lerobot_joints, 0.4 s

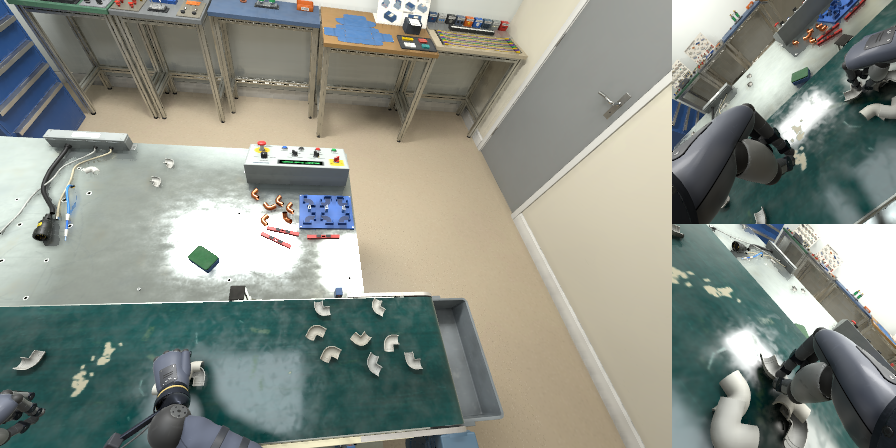R joints 51 8 -68 84 16 -60 47, 597 101 159, 19 11 -98, 88 41 22, 0, tips 14 41 125, 16 53 126, 6 43 69, -10 41 61, -22 40 56. L joints 40 67 -35 123 55 -72 38, 507 288 291, 6 -2 -100, -99 16 -6, 0, tips 14 -39 124, 19 -50 125, 6 -44 68, -10 -41 61, -22 -40 55. Torso joints 762. Base. Camera 492 -205 1011, 55 -13 -83, -4 -99 13
{"right_j1.pos": 51.0, "right_j2.pos": 7.9, "right_j3.pos": -67.9, "right_j4.pos": 83.9, "right_j5.pos": 16.4, "right_j6.pos": -60.4, "right_j7.pos": 46.9, "right_grip.pos": 0, "right_thumb_x.pos": 14.4, "right_thumb_y.pos": 40.5, "right_thumb_z.pos": 124.7, "right_index_x.pos": 16.4, "right_index_y.pos": 53.0, "right_index_z.pos": 125.8, "right_middle_x.pos": 6.5, "right_middle_y.pos": 43.5, "right_middle_z.pos": 68.6, "right_ring_x.pos": -10.0, "right_ring_y.pos": 41.2, "right_ring_z.pos": 61.5, "right_little_x.pos": -21.7, "right_little_y.pos": 40.3, "right_little_z.pos": 55.5, "left_j1.pos": 40.2, "left_j2.pos": 67.4, "left_j3.pos": -35.4, "left_j4.pos": 123.5, "left_j5.pos": 55.4, "left_j6.pos": -71.9, "left_j7.pos": 37.7, "left_grip.pos": 0, "left_thumb_x.pos": 14.2, "left_thumb_y.pos": -38.5, "left_thumb_z.pos": 123.6, "left_index_x.pos": 18.7, "left_index_y.pos": -49.5, "left_index_z.pos": 125.1, "left_middle_x.pos": 6.5, "left_middle_y.pos": -43.8, "left_middle_z.pos": 68.5, "left_ring_x.pos": -9.9, "left_ring_y.pos": -41.1, "left_ring_z.pos": 60.9, "left_little_x.pos": -21.5, "left_little_y.pos": -39.7, "left_little_z.pos": 55.4, "t1.pos": 761.8, "forward.pos": 0.0, "left.pos": 0.0, "turn_left.pos": 0.0}

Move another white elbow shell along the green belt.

{"right_j1.pos": 51.5, "right_j2.pos": 17.5, "right_j3.pos": -63.8, "right_j4.pos": 93.8, "right_j5.pos": 18.6, "right_j6.pos": -66.3, "right_j7.pos": 49.1, "right_grip.pos": 0, "right_thumb_x.pos": 16.4, "right_thumb_y.pos": 46.6, "right_thumb_z.pos": 122.7, "right_index_x.pos": 17.3, "right_index_y.pos": 47.5, "right_index_z.pos": 124.1, "right_middle_x.pos": 6.5, "right_middle_y.pos": 43.5, "right_middle_z.pos": 68.5, "right_ring_x.pos": -10.0, "right_ring_y.pos": 41.2, "right_ring_z.pos": 60.5, "right_little_x.pos": -21.4, "right_little_y.pos": 40.3, "right_little_z.pos": 55.4, "left_j1.pos": 40.2, "left_j2.pos": 67.4, "left_j3.pos": -35.4, "left_j4.pos": 123.4, "left_j5.pos": 55.4, "left_j6.pos": -71.8, "left_j7.pos": 37.6, "left_grip.pos": 0, "left_thumb_x.pos": 14.3, "left_thumb_y.pos": -41.6, "left_thumb_z.pos": 122.4, "left_index_x.pos": 18.6, "left_index_y.pos": -51.6, "left_index_z.pos": 125.1, "left_middle_x.pos": 6.5, "left_middle_y.pos": -43.8, "left_middle_z.pos": 67.9, "left_ring_x.pos": -10.0, "left_ring_y.pos": -41.9, "left_ring_z.pos": 61.2, "left_little_x.pos": -21.1, "left_little_y.pos": -39.8, "left_little_z.pos": 55.4, "t1.pos": 762.0, "forward.pos": 0.0, "left.pos": 0.0, "turn_left.pos": 0.0}
